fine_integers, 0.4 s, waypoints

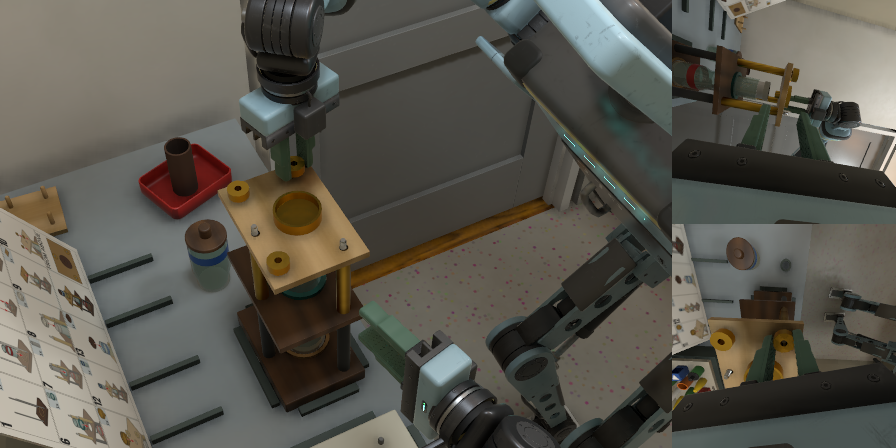R 511 -173 297, 0 0 -100, -96 -29 0, 24. L 527 68 272, 24 -97 0, -1 -1 100, 36. Camera 793 544 1066, -28 -59 -75, -90 44 -1
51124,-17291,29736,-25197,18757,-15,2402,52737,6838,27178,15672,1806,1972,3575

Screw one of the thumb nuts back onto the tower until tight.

51234,-17255,29559,-30787,6138,22,3902,52763,6828,27137,15672,1807,1970,3575
